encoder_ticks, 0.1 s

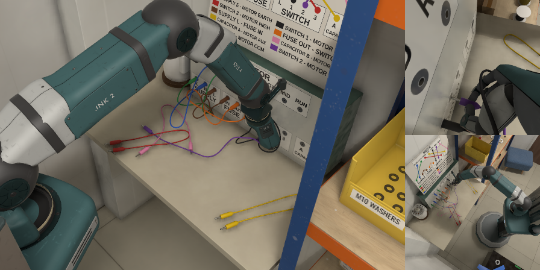R joints 31 66 77 19 114, 642 -324 870, 69 22 -69, -48 -56 -67, 1, tips 18 34 107, 20 55 109, 6 46 62. Torso joints 759. Base. Camera -258 -393 1717, 69 19 -70, 27 -96 1
2403,2800,2924,2264,3342,1,18,34,107,20,55,109,6,46,62,759,0,0,2048

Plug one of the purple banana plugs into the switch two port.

2405,2805,2909,2273,3340,0,19,45,101,21,45,103,6,46,62,759,0,0,2048
